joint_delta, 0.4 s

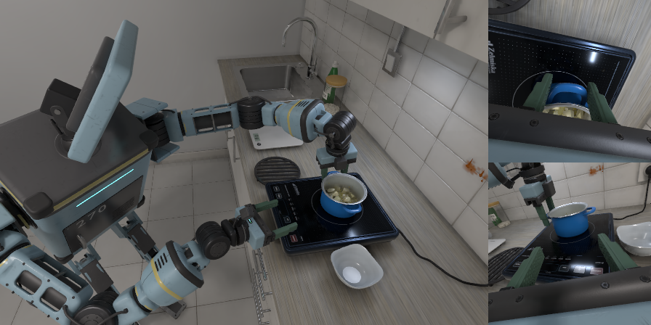R joints 85 -5 -60 82 -142 29 11, 567 250 138, 44 89 -11, 90 -45 1, 83. L joints 124 50 -85 58 -100 99 139, 613 509 110, 6 14 -99, 72 68 14, 52. Torso joints 403. Camera 778 -220 753, -45 62 -64, 81 59 0

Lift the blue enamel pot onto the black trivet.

L500500500500500500500490
